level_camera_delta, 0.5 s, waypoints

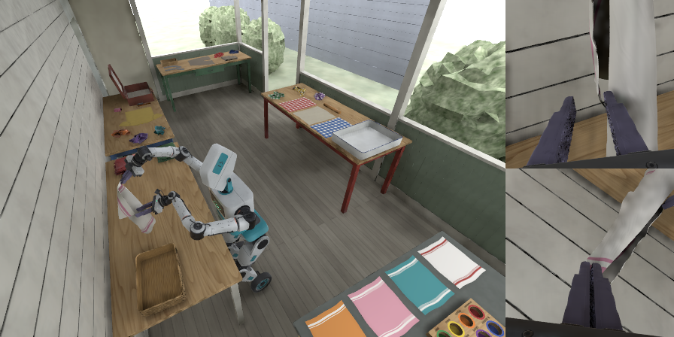R -832 963 1090, -70 70 -13, 57 44 -70, 2. L -794 1184 1031, -93 31 -19, -20 0 98, 38. Base. Camera 1506, -3 64 77, 100 5 0

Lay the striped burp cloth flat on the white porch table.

R500500500500500500498 L454512490500500500500 B500500500
